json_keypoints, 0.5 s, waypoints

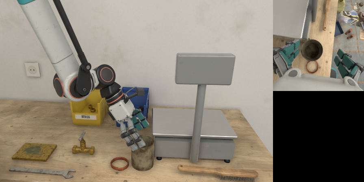R 485 357 131, 53 -3 -84, -4 -100 2, 120. Camera 537 -330 573, -10 93 -36, 99 10 0
{"arm": {"points": [421.1, 360.7, 231.9, 487.8, 426.4, 129.4, 482.6, 286.7, 131.7]}}

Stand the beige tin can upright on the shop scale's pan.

{"arm": {"points": [428.3, 361.0, 220.2, 469.2, 443.4, 116.1, 502.5, 307.5, 115.7]}}
